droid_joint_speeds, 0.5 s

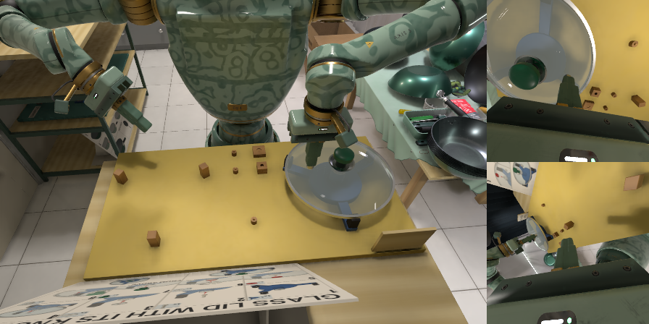R joints 78 80 -66 137 -93 58 -128, 404 -182 156, 21 68 -70, -20 -67 -71, 0. L joints 127 43 -119 120 124 -84 104, 443 183 106, 1 0 -100, 14 -99 0, 0. Torso joints 234. Base. Camera 885 71 573, -67 -5 -74, -6 100 -2

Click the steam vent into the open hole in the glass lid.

[0.00, 0.01, 0.00, 0.01, 0.00, -0.01, 0.00, 1.00, 0.06, 0.00, 0.02, 0.01, 0.08, -0.04, 0.01, 0.77, 0.001, 0.000, 0.000, 0.000]
